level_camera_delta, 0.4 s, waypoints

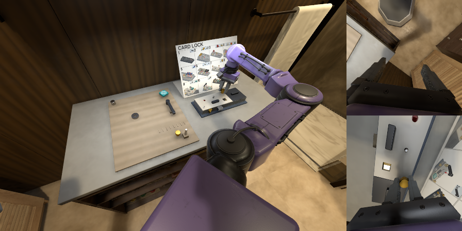R 299 481 616, 0 100 0, -74 0 67, 24. L -400 321 -13, 0 100 0, -60 0 -80, 94. Base. Head -53 49. Camera 549, 0 76 65, 100 0 0

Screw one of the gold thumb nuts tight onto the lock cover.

R500502501500600500477 L500500501 B500500500
